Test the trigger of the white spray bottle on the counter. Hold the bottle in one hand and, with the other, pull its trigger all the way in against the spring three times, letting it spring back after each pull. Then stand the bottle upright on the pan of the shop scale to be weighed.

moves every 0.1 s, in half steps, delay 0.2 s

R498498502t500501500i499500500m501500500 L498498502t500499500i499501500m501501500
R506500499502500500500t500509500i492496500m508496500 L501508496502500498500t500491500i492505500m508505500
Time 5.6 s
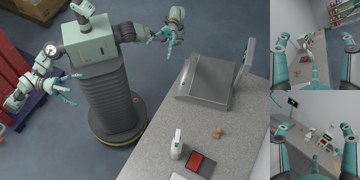C559 R403762408597507478478500402142t500418647i571541647m429541647e300811421 L510769468463507407408484535142t500582647i571459647m429459647e533832541

R518502493506502501500t500512500i490494500m510494500 L503522484507500495500t500494501i495503502m505503502
R535504489511504504500t500511500i491494500m509494500 L508542471512500492500t500486504i481511505m519511505
R549506481515504505500t500508499i497498499m503498499 L513560458518500491500t500498499i497502499m503502499
R562508476519506506500i497498500m503498500 L518578442523500488500i501499498m499499498
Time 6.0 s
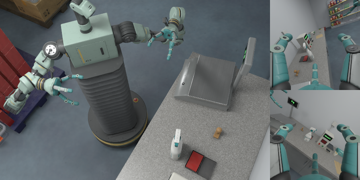C559 R404763407597508478478502403127t500428647i562536647m438536647e301811420 L511771467463509407408485535134t500575647i565462648m435462648e533832541

R573510470523508507500t500498501i496498501m504498501 L520594431529500486500t500503498i505497497m495497497
R584512468527508509500t500507502i481489501m519489501 L522604423532500482500t500499501i498501500m502501500
R593514464529508510500t500501500i499500500m501500500 L523610419532498482500t500485503i480512502m520512502
R599516463531510510500t500511500i488493500m512493500 L525614415535498480500t500498500i501500500m499500500
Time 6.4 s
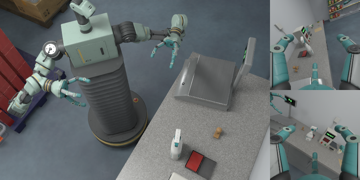C559 R414765403596513476474512404117t500432647i557533647m443533647e309808413 L514784457464523410407486534128t500573647i562464647m438464647e532832543

R602516461531510510500t500497499i508505499m492505499 L526612411535498480500i505497498m495497498
R604516460532510513500 L527610408535498480500t500507498
R604516460532510513500 L525608405535498480500
R599516463531510510500 L523600405532498482500
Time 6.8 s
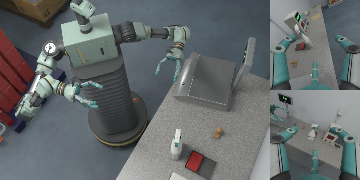C559 R430768396594523475469526408104t500438647i551530648m449529648e324804404 L518802444467543416406489531120t500569648i559466648m441466648e535827544

R593516466529510510500e600480478 L523590407530500482500
R584514470525508509500 L521578415528500483500e557374438
R566510477521508506500 L518560432523498486500e548374444
R548508483515506505500 L514542450517498489500e535392456
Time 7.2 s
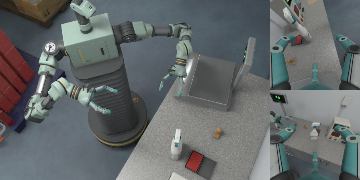C559 R446771390591533475463539416115t500434647i557533647m443533647e340799399 L522819428472560425405493530125t500571647i561465646m439465646e543814538

R535504489511504504500 L511530464512498492500e523422458
R528502491509504504500 L512522472509498494500
R528502491508502502500 L512522472509498494500
R529502489510504502500 L510522471509498494500
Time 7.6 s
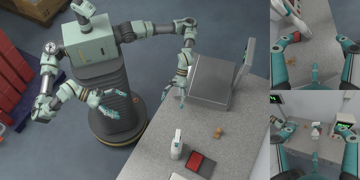C559 R455773386589538476459545421115t500434647i557533647m443533647e350797398 L524827419476568431404495529125t500571647i561465646m439465646e549797530

R537504487512504502500 L510530461512498492500
R555508481515506505500 L515548438518500489500e487586395
R573512474517506506500 L517562414523500488500e479586363
R579514471513504505500 L520568400523500488500e473574354
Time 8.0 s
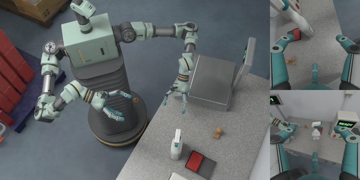C559 R460774384588541476457549424115t500434647i557533647m443533647e355796397 L527832414479573435404497528125t500571647i561465646m439465646e550800523

R575514472 L518566400518500489500
R564512476 L516556413
R548508483 L511544435
R530504494 L506526462
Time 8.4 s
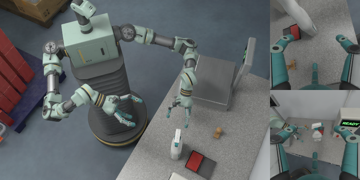C559 R473777379586545478454553429115t500434647i557533647m443533647e366794397 L531843399483581444404499528125t500571647i561465646m439465646e547812503

hold
hold
R498498502 L498498500
hold
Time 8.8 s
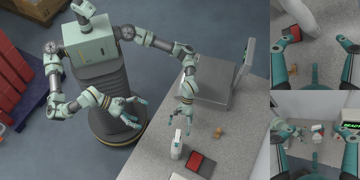C559 R478778378586545477454553429115t500434647i557533647m443533647e371793398 L532848393484582445404500528125t500571647i561465646m439465646e544815494

hold
hold
hold
R495494503 L497494504
R493492505 L495492503
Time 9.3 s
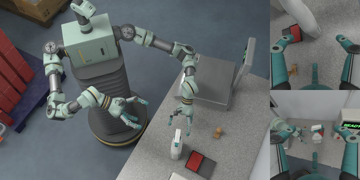C559 R478778378586545477454553429115t500434647i557533647m443533647e371793398 L532848392484582445404500528125t500571647i561465646m439465646e544815494

hold
L495494503
hold
hold
L494504489t500496499i497502500m503502500
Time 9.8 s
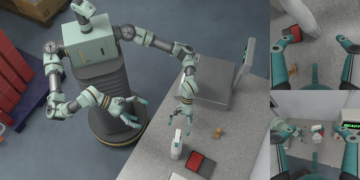C559 R478777378587545477454553429115t500434647i557533647m443533647e371793398 L532847393484582445404500528125t500571647i561465646m439465646e544815494

L489514471t500494499i495503500m505503500
L483524452t500495500i495503500m505503500
L480528439t500497500i495503500m505503500
L479528432500500498500i495503500m505503500
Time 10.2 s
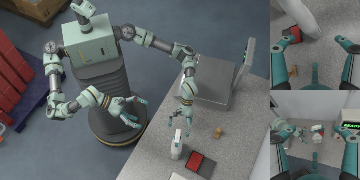C559 R478777378587545477454553429115t500434647i557533647m443533647e371793398 L531849390484582445404500528117t500566646i558467646m442467646e543816493

L477522430t500498500i495503500m505503500
L479516432t500498500i495503500m505503500
L482510437t500497500i495503500m505503500
L483506443t500496500i495503500m505503500
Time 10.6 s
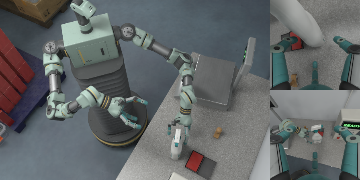C559 R477777378586545477454553429115t500434647i557533647m443533647e371793398 L529854379484582445404500528106t500564646i552470646m448470646e539819483

L486504448t500496500i495503500m505503500
L487502454t500496500i495503500m505503500
L487500463t500496500i495503500m505503500
L490500469t500496500i495503500m505503500e473502460
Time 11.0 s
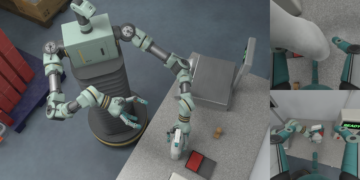C559 R478777378586545477454553429115t500434647i557533647m443533647e371793398 L526855370484582445404500528095t500559646i546473646m454473646e534819473

L491500476t500495500i495503500m505503500e476504467
Lt500496500i496502500m504502500
Lt500495500i496502500m504502500
Lt500495500i496502500m504502500
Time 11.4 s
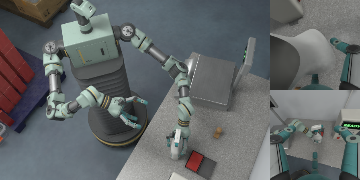C559 R478777378586545477454553429115t500434647i557533647m443533647e371793398 L525856365484582445404500528082t500554646i541477646m459477646e531819468

Lt500495500i496502500m504502500
Lt500495500i496502500m504502500
Lt500499500i496502500m504502500
L498496502i496502500m504502500
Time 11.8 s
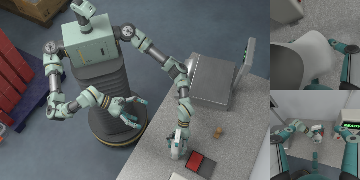C559 R478777378587545477454553429115t500434647i557533647m443533647e371793398 L525856364484582445404500528072t500549646i536479646m464479646e530819467

Lt500501500i496502500m504502500
Li496502500m499500500
Li496503500
Li496503500
Lt500489499i488507497m513508497
Lt500477496i476514490m527516490
Lt500468491i467520481m535520482
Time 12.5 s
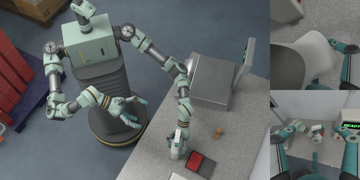C559 R478777378587545477454553429115t500434647i557533647m443533647e371793398 L525856364484582445404500528067t500549646i531482647m466480646e530819467

Li473521483m526519485
Lt500464489i479523485m518521488
Lt500466490i483524487m512522492
Lt500467490i484525487m511523492
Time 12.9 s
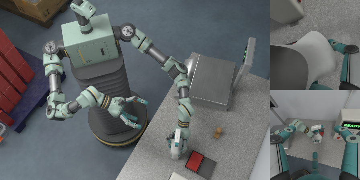C559 R478777378587545477454553429115t500434647i557533647m443533647e371793398 L525856364484582445404500528047t500547646i517482643m485482642e530819467

R502498502 L497492504
R508502500 L495484503i485526487m509524491
R515506499 L495470503
R521510498 L495456503i486526487m508524491
R525512499 L494442507500502500500i488526487m508523491
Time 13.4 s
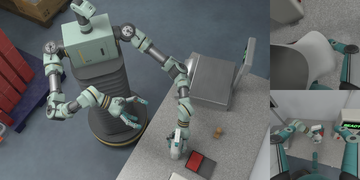C559 R478777378586545477454553429115t500434647i557533647m443533647e371793398 L525856364485582445404501528047t500547646i517483644m485483643e530819467

R527514497 L489436516500506500500i489526488m507523492
R529516496 L477432532500508502500i490527488
R531516496 L466440548500510502500m506523492
R531516496 L457450563502510502500i491527488m505523493
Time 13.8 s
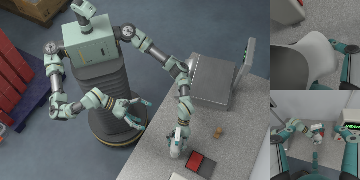C559 R482780377586545478454553429115t500434647i557533647m443533647e375794399 L525850365484582445404501528047t500549646i516484644m483485643e532816467

R531516496 L450462574502512500500
R529514498 L446468577502512500500i492528488m503523493e520506543
R523512497 L448474575502512500500e516508540
R519510498 L454476566500510502500i493527489m503524493e514506533
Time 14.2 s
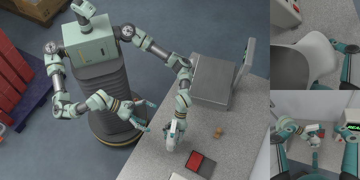C559 R488783376586545478454553429115t500434647i557533647m443533647e379795400 L519842373481582446406500534047t500550646i516485644m483485643e536814473

R516508499 L460478555502508502500e513500527
R512506500 L471482541502506502500e509498518
R506502501 Le503500507
hold
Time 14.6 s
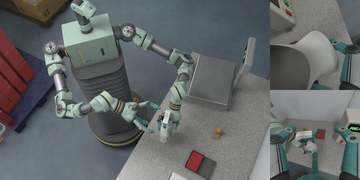C559 R492785375586545477454553429115t500434647i557533647m443533647e382795401 L512840383478582447408500539047t500550646i516485644m482486644e539815479

L494492507500502500500
hold
hold
hold
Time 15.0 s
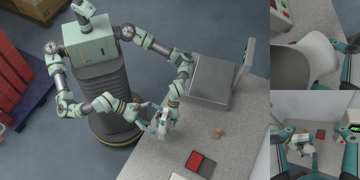C559 R493786374586545477454553429115t500434647i557533647m443533647e384796402 L510839386477582448408500540047t500550646i516485644m482486644e540815481

hold
hold
R495496505
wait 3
R508502500500498500500
R521508496500496500500
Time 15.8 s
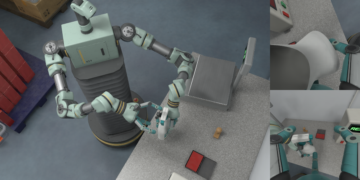C559 R493786375586545477454553429115t500434647i557533647m443533647e383796402 L510839386477582448409500541047t500550646i516486644m482486644e540815481

R538514493500494500500
R549520490500492500500
R557522489
R557520489 Lt500463489m502523493
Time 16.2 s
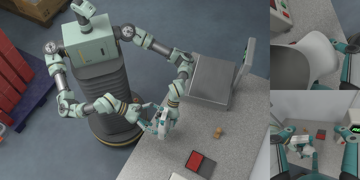C559 R496787374587545479455553428115t500434647i557533647m443533647e386796403 L510839386477582448409500541047t500550646i516486644m482486644e540815481

R553516492
R544510497
R533504511e544498523
R521498527
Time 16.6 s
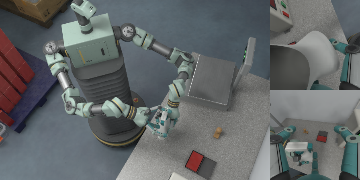C559 R506791371587545482457553427115t500434647i557533647m443533647e395794406 L510839386477582448409500541047t500551646i516486644m482487644e540815481

R517496546e518502510
R516494562e509496504
R517494569 L495492503
R515494566m497497500
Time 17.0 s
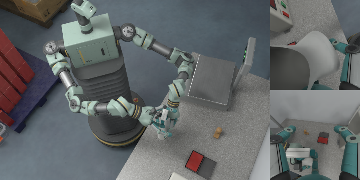C559 R511792374587545481457553427115t500434647i557533647m445535647e399794408 L510839386477582448409500541047t500551646i516486644m482487644e540815481

R512494551502498498500m494491500
Rm492488500
Rm490484500
Rm489483500
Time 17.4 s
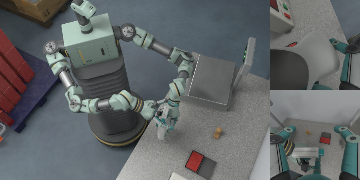C559 R513792381587545480457551426116t500434647i557533647m450545646e399794408 L510838387476580445409500541047t500551646i516486644m482487644e540816483

Rm488482500
Rm487481500
R501496515m487481500
R493496486m486480499 Lt500463490i479517484m522515485
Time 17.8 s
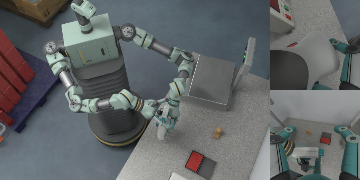C559 R513792382587545481457550425115t500434647i557533647m450543646e399794408 L510838387475579444409501541047t500551646i516486644m482487644e540816484

R481498451m486480499
R473498423m487482499
R466498414m489486498 Li482521485m516519488
R472498435 Li485522486m512520490
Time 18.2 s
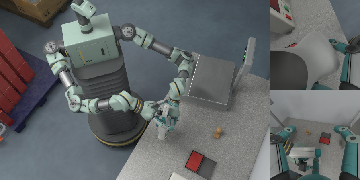C559 R512792379587545481458550425115t500434647i557533647m444534646e399793408 L510838387475579444409501541045t500549646i513483643m486485642e540816484

R480498465m496496499
R497496514m504505501 L499492504506498499500
R511494555m507509502 L499492506i485523486m511521489
R519494577
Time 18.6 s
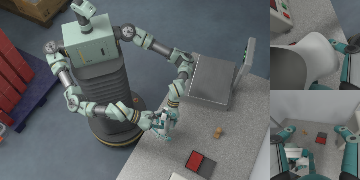C559 R509792367587545482458553426117t500434647i557533647m434520645e398791407 L510839386476581447409500541043t500549646i512483643m488484641e540815481

R520494582m505507501 L497492505502500500500
R517494575m502502500 Li487523487m511521490
R517494567
R512496551e520512512
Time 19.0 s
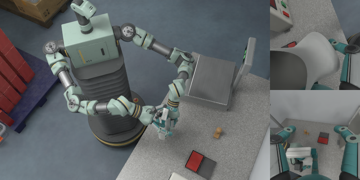C559 R511792375587545481457552426115t500434647i557533647m444536647e398792407 L510839386477582448408500540043t500549646i511483642m488484641e540815482

Rm494489501 Lm509522490
Rm492486501
Rm490483501
Rm489482501 Li488523487m508522491
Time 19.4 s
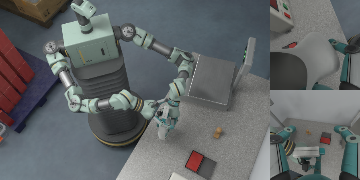C559 R513792381587545481457551425116t500434647i557533647m451545646e399793408 L510838387476580445409500541043t500549646i511483642m488484642e540816483

Rm488481501
R502496513m487480500
R493496484m487479500
R481496451m486479499 Li489524488m507523491
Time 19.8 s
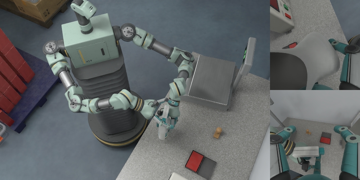C559 R513792382587545481457550425115t500434647i557533647m450544646e399794408 L510838387475580445409500541043t500549646i511483642m488485642e540816484

R473498423m487481499
R468498414m490485499
R473498433 Li490524488m506523492
R482498466m495493499
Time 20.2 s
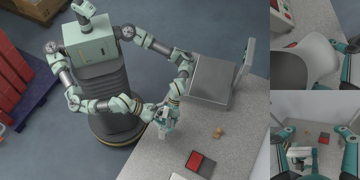C559 R511792375587545482458551425115t500434647i557533647m442530647e398792407 L510839387476580445409500541043t500549646i511484643m488485642e540816483

R497496514m503504501
R511494555m506509501
R519494579m507509501 Li491524488m505523492
R520494582
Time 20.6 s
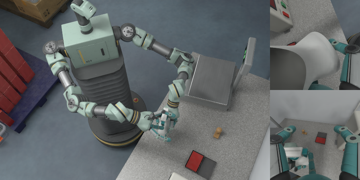C559 R509792367587545482458553426117t500434647i557533647m435520646e398791407 L510839386477582448409500541043t500549646i511484643m487485642e540815481

R519494575m502503500
R517496567 Li491524489m504524493
R512496551m498497500
hold
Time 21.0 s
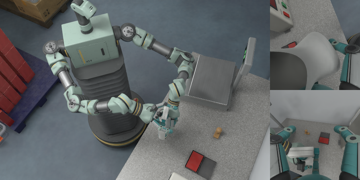C559 R512792378587545481457552426115t500434647i557533647m447538646e398793407 L510839386476581447409500541043t500549646i512484643m487485642e540815482

Rm493488501
Rm491485501 Li492524489m503524492
Rm489484501
Rm488482501
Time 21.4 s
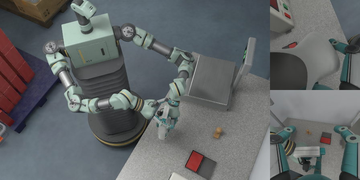C559 R513792382587545481457551425116t500434647i557533647m452547645e398793408 L510838387476580445409500541043t500550646i512484643m487485642e540816483

R500496510m487481501 Lm502524493
R491496482m487480501e509504506
R481498451m487480500
R474500425m488482499 Li493525489m501524493
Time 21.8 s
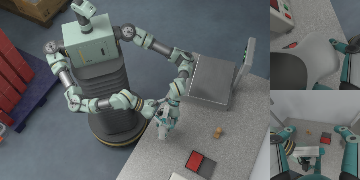C559 R513792382587545481457550425116t500434647i557533647m450544646e398793408 L510838387475580445409500541043t500550646i512484643m487486642e540816484

R467500420m489483499
R452490443m490487498
R436478473m494491498
R414464501m502502500
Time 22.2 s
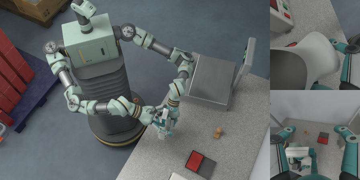C559 R510792372587545482458552425116t500434647i557533647m439526646e398792407 L510839386476581446409500541043t500550646i512485643m487486642e540815482

R398454518m506509502 L498490508
R391450525m507510502 L505484515i494526489m501523493
R395452526m505508501e418498473 L517478526
R407456524m504506500e431496480 L531468539
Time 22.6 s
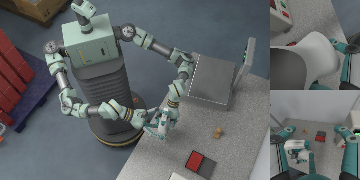C559 R499788369587545482458553426116t500434647i557533647m437523646e388792403 L510839386477582448409500541043t500550646i512485643m487486642e540815481

R425464519e444498487 L543462551
R450474514e467494491 L554454564
R471484511e484498497 L563446574
L575440585
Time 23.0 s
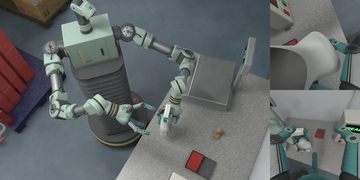C559 R485781372588545482457553427115t500434647i557533647m443532647e375791399 L514836390477583448409500540043t500551646i512485643m487486642e542812486

L583436592
L588436597500492500500
L588440599500484500500
L588444597500478500500
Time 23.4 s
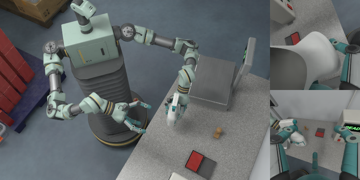C559 R482780373587545482457553427115t500434647i557533647m443533647e372791398 L525828402477582448409500540043t500551646i512485643m487486642e548805498

L589452596502476500500
L590458592502476500500
L590466588502478500500
L587472585500478500500
